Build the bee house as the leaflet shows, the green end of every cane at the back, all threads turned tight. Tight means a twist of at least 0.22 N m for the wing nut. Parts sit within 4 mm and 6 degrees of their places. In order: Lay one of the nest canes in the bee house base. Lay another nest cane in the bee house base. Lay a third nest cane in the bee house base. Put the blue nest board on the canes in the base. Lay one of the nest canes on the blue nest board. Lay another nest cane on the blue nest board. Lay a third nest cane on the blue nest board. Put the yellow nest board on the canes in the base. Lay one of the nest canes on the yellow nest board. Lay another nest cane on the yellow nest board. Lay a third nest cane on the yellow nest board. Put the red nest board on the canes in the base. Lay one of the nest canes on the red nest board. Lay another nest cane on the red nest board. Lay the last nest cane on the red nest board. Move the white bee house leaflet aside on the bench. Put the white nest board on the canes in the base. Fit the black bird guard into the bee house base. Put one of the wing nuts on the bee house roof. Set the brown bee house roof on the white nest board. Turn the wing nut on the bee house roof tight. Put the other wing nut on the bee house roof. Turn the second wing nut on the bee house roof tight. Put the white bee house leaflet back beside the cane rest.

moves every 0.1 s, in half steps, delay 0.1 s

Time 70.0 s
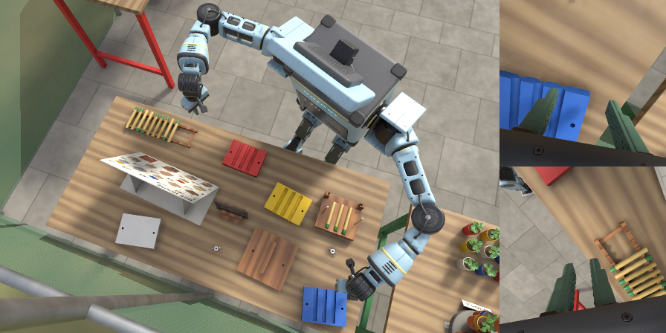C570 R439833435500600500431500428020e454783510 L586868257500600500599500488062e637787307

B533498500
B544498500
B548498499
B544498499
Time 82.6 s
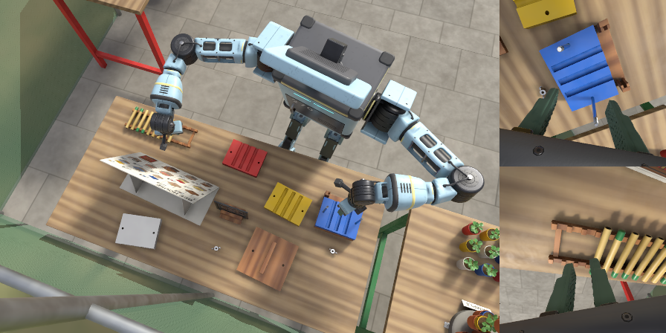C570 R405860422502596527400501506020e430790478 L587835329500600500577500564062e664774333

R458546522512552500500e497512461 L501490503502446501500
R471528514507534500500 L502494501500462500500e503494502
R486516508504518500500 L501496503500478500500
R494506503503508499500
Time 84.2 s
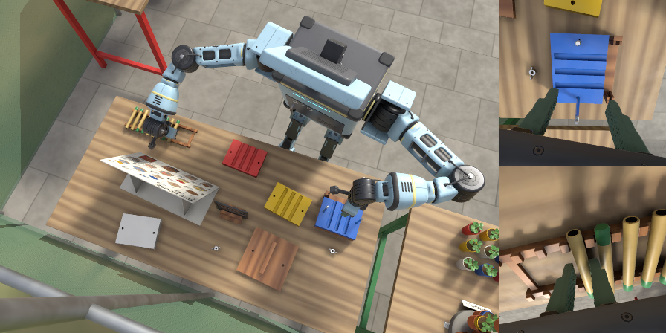C570 R400880432512594532406500535020e430796474 L587833329500600500553500584062e664773333

hold
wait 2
R500500500500500500480
hold
hold
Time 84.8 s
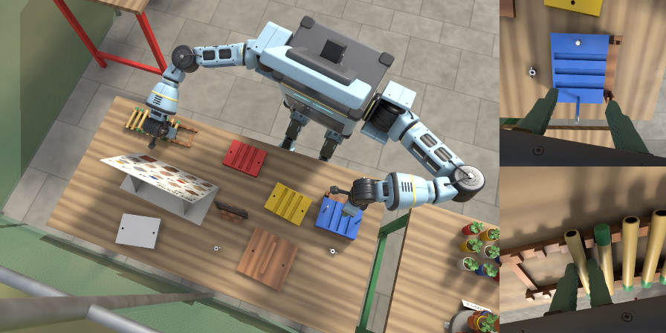C570 R400880432512594532406500535014e430796474 L587833329500600500553500584062e664773333

hold
R500492500
R500478500
R509464492500494500500 L501498498
R527454481500482500500 L504494498
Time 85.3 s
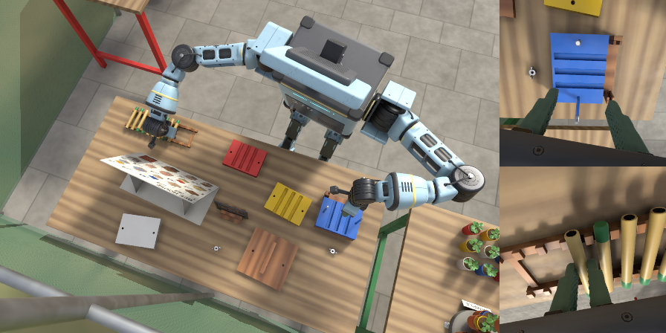C570 R400877432511594532406500535014e430795476 L587833329500600500554500584062e664773333

R548454465502470501500 L507490492
R565460452503460499500 L509488489
R576468444501452498500 L509486489498502499500
R578472444501450498500e498486471 L507484488
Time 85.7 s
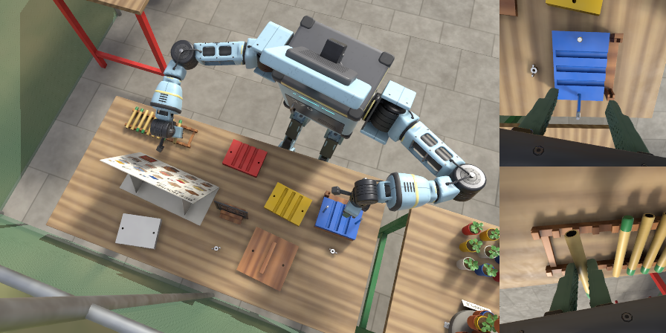C570 R409869425504594534401499514014e430792476 L588831328500600500554500584062e665773334

R577472443503450499500e499484462 L508484486
R577472443503450499500e499488453 L510484487
R578474441503452499500e501490450 L509484489501500498500
R578472441500452500500e504488445 L509484489499502497500
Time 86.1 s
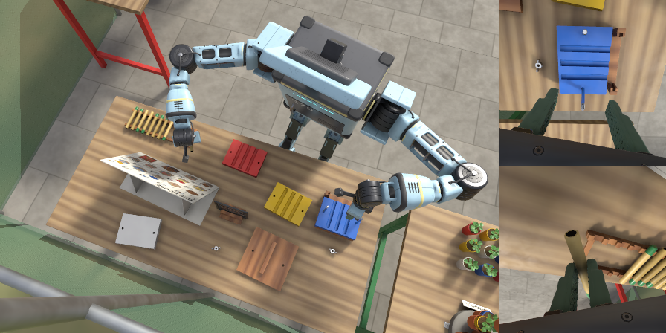C570 R429862411489593534404499471014e430789465 L590827325501600499554500584062e667773335

R578470441500450500500 L510484487
R578472441503450499500 L509486489
R576470440503452499500 L509486489
R576468440502452501500 L509484489498502499500
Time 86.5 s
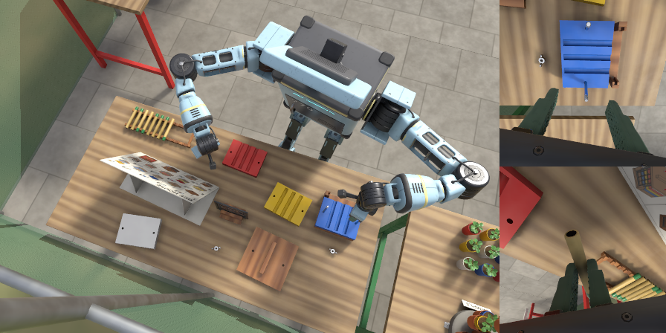C570 R444856399478593529419500441014e431787454 L592824322502600499555500583062e667772336

R574468443502454501500e522478430 L507486488
R567472448502458501500 L506488490
R554476457500466500500 L507490492499500497500
R538484471500476500500 L505492496
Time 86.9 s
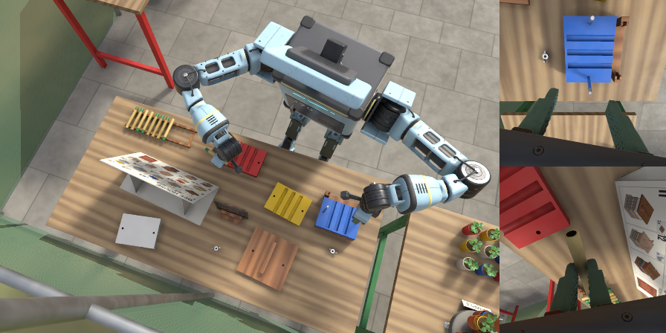C570 R462848386467592520448500415014e437782436 L594821320502600498556500583062e668772336

R521490484500488500500 L501494498
R506496494500496500500
hold
hold
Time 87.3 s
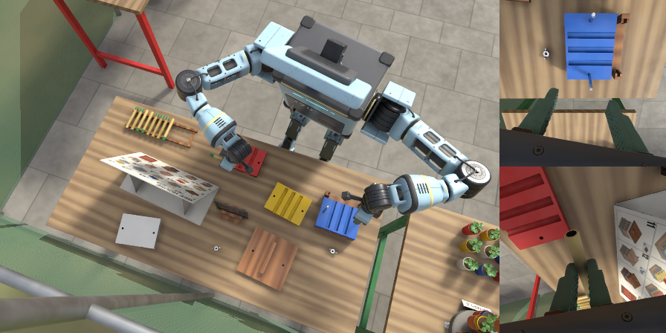C570 R466846383466592517455500411014e438782434 L594820319503600498556500583062e668772336

R500500500
B499502502
B495508510
B490515520
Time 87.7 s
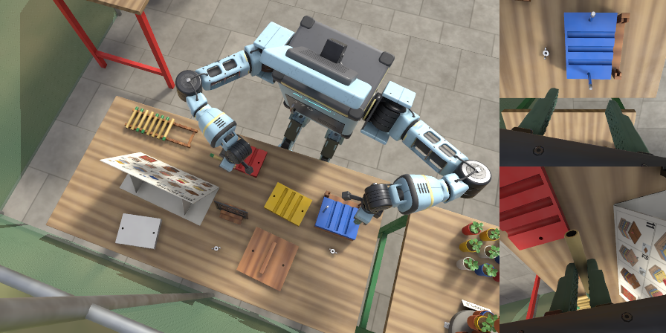C570 R467847382466592517455500411014e439782433 L595820319503600498555500583062e668772337

B486522529
B482528536
B480530539
B481529539
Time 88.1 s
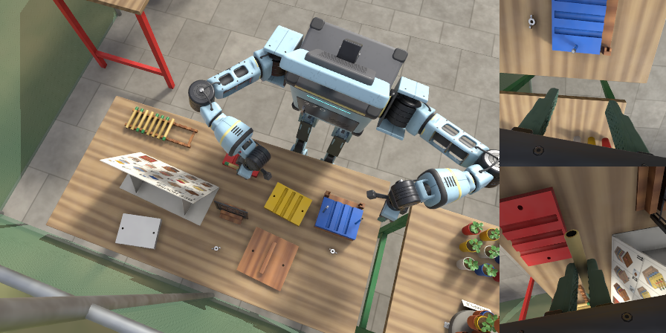C570 R486847373464592514464500407014e451782422 L620820322503600498547500588062e688772345

B483526535
B486522529
B490515520
B495507510
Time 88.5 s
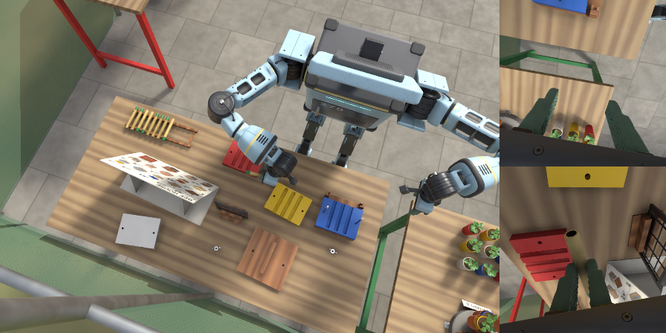C570 R508846365463592510474500403014e470782409 L647820329503600499538500593062e715772361

hold
hold
L497500498
hold
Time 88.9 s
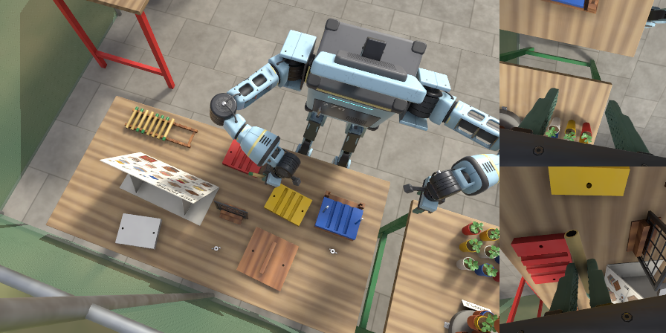C570 R508847364463592510474500403014e471782408 L646820329504600499537500593062e715772361

hold
hold
hold
R510496494500494500500 L501498498
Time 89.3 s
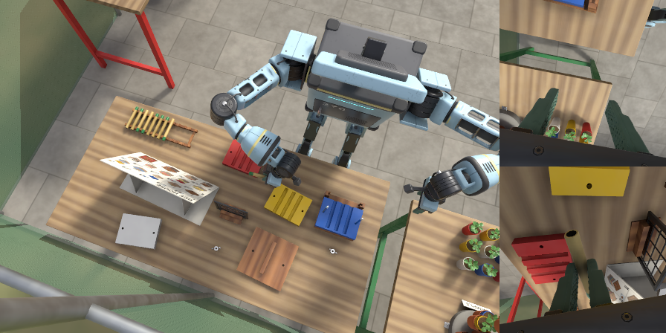C570 R508846364463592510474500403014e471782408 L647820329503600499537500593062e715772361

R526490487501488503500 L504496498
R547484479501476503500 L507492495
R564480470501466503500 L509490492
R577476461500458500500 L510488490
